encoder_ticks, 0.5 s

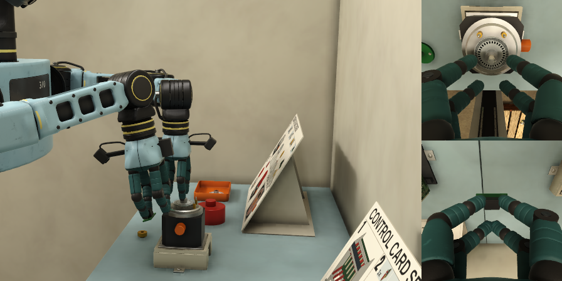R joints 82 62 -73 118 -99 93 141, 464 -239 200, 20 0 -98, -4 100 -1, 12, tips 19 -13 130, 19 15 130, -19 5 130, -19 -5 130. L joints 87 17 -85 92 -93 94 -13, 453 4 163, 0 0 -100, 4 -100 0, 34, tips 19 25 131, 19 -25 131, -19 -18 130, -19 18 130. Torso joints 749. Base. Camera 693 -1187 513, -13 97 -19, 99 14 1
2980,2759,1213,3389,925,3109,3657,12,19,-13,130,19,15,130,-19,5,130,-19,-5,130,3038,2245,1077,3094,990,3112,1895,34,19,25,131,19,-25,131,-19,-18,130,-19,18,130,749,0,0,2048

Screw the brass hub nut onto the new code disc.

2980,2759,1213,3390,925,3109,3658,0,20,3,123,15,-10,117,-19,-17,116,-19,17,116,3061,2345,1114,3259,1039,3156,2337,32,19,24,131,19,-25,131,-19,-23,131,-19,24,131,749,0,0,2048
